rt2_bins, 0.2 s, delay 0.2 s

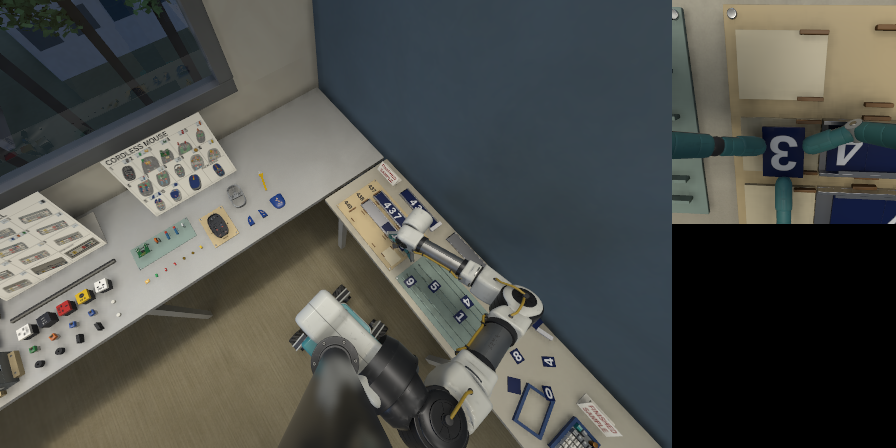R 471 56 -8, 4 -4 -100, 63 78 -1, 35, tips 0 -24 167, 21 12 167, -20 11 167. Base. Camera 21 35 1145, 26 25 -93, 69 -72 0

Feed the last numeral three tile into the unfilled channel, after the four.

0 127 128 126 128 128 128 225 128 128 128 128 128 128 128 128 128 128 128 128
